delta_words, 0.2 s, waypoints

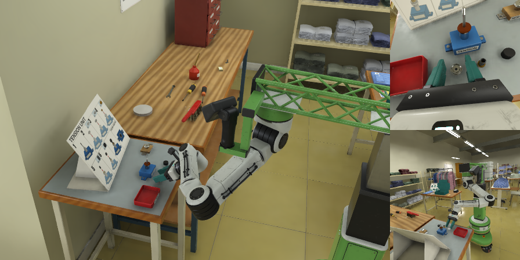R -136 1142 1375, -77 58 27, 32 0 95, 46. Base. Camera 1171, 1 54 84, 100 -3 0

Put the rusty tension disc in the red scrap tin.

R left 32 up 60 away 29 tipaway 0 B500500500
